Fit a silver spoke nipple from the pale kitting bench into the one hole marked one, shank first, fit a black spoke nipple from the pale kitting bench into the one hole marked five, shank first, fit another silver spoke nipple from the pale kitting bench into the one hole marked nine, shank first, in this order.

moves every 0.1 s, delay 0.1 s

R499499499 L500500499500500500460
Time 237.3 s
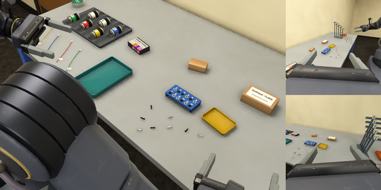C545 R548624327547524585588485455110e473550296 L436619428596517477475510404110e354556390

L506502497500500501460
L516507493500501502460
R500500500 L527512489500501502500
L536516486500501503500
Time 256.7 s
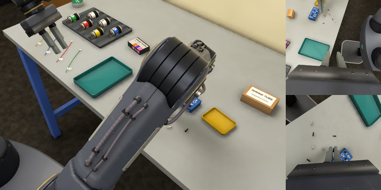C545 R519667416473594521475473593005e510573341 L432631433547584472449500414022e374551384

R521500508503489483500
R521501508503488483500
R520502508503488483500
R519503507503489484500
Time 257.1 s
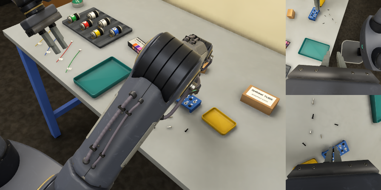C545 R528668420492597522455477586005e507572343 L432631433547584472449500414022e374551384

R517504506503489483500
R515505505503488483500
R513505504503488484500
R511506504503488484500
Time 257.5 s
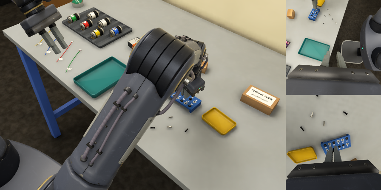C545 R534670423511596526436486576005e505571345 L432631433547584472449500414022e374551384

R510506503503489484500
R506507502503490485500
R503506500502492488500
R501504499501495492500
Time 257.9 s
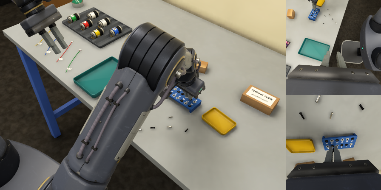C545 R537673424525591533425497566005e501570348 L432631433547584472449500414022e374551384

R501501499501497495500
hold
hold
hold
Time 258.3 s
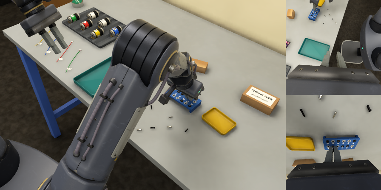C545 R537674424528590534423500564005e499570348 L432631433547584472449500414022e374551384

hold
hold
hold
R499499498
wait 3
R500500499
R500502499
R501504499
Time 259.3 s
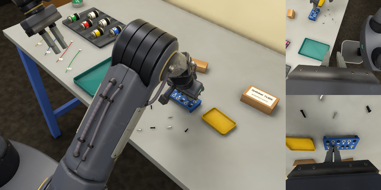C545 R537674423528590534423500564005e499570348 L432631433547584472449500414022e374551384

R501504499
R500503499
R499502499
R499502500
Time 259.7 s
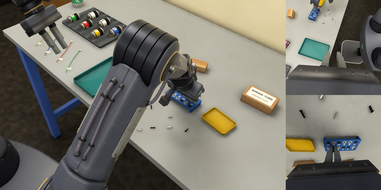C545 R538676423528590534423500564005e499570349 L432631433547584472449500414022e374551384

hold
R500501499
hold
hold
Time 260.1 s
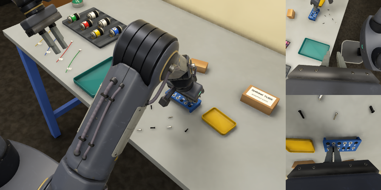C545 R538676424528590534423500564005e499570350 L432631433547584472449500414022e374551384

R499499499
hold
R499499499500500500517
hold
hold
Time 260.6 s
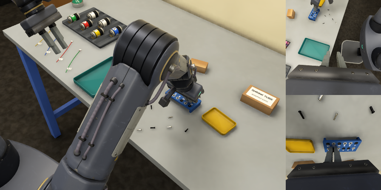C545 R538676423528590534423500564006e499570350 L432631433547584472449500414022e374551384

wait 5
R500499499
hold
hold
hold
R500496499497496498500
R500493499494492496500
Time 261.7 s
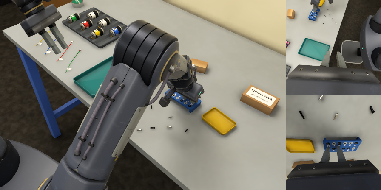C545 R538676423528590534423500564022e499570349 L432631433547584472449500414022e374551384

R500491498492489493500
R499490497490487492500
R498490497489485491500
R498491497489485492500
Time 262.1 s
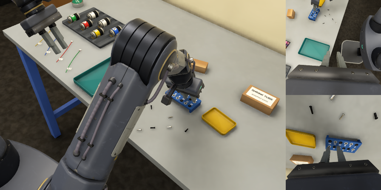C545 R538673423532591528414516548022e498569349 L432631433547584472449500414022e374551384

R498492496489485492500
R498493495488485491500
R497493495488485491500
R496494494489485491500
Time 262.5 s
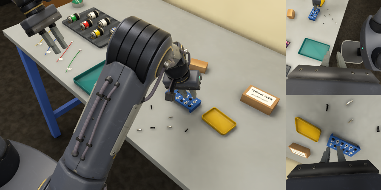C545 R537670421538590520409533525022e495569350 L432631433547584472449500414022e374551384

R496495495489485492500
R496496494489485491500
R495497494488486491500
R494497494489485491500
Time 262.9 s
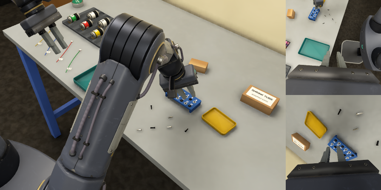C545 R536668420544588516410544503022e493568351 L432631433547584472449500414022e374551384

R494498494489485492500
R495498493489485492500
R494499494489486491500
R494500493488485491500
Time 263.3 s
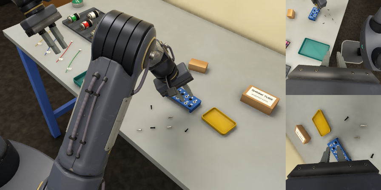C545 R533667417553584512420554474022e489567352 L432631433547584472449500414022e374551384

R493500494488485491500
R494500493489485491500
R493501494489485491500
R493502493489485492500
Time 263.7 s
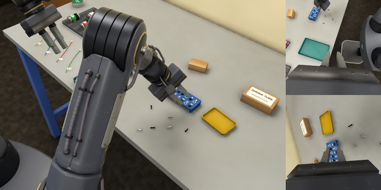C545 R531668415561579511436557449022e484566354 L432631433547584472449500414022e374551384

R493502494489486492500
R493502494489486491500
R493503494488485491500e493502505
R493503494489485492500e494502505
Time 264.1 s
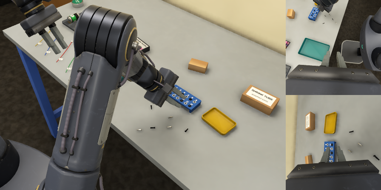C545 R528669413568572512456554428022e481566356 L432631433547584472449500414022e374551384

R494504494489485492500e493501506
R493504494489485491500e491502507
R493505495489485491500e490503507
R493505495489486492500
